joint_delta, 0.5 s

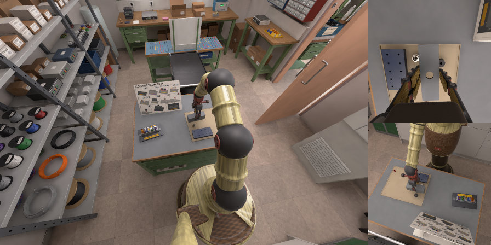R joints 7 37 31 77 0 35 -99, 664 -76 112, 0 0 -100, 100 5 0, 49. Torso joints 411. Base. Camera 50 175 1028, 52 -12 -85, -22 -98 0

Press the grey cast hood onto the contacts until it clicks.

R362465499523506517615486 B500500500
